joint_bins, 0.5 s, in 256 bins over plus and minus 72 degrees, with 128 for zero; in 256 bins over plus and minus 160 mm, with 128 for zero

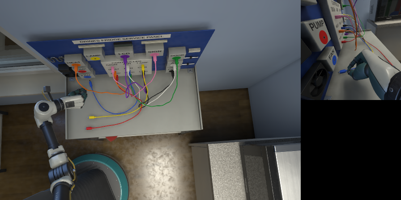R joints 24 -4 61 -63 -85 147, 526 -358 66, 53 -46 -72, -59 -81 9, 0, tips 14 40 123, 17 51 124, 7 45 63, -10 43 56, -22 42 51. Torso joints 440. Base. Camera 142 -557 1270, 16 -7 -98, -41 -91 0

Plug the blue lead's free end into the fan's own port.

124 126 124 131 136 136 0 128 130 128 128 126 128 128 127 131 128 127 131 128 127 130 128 128 128 128
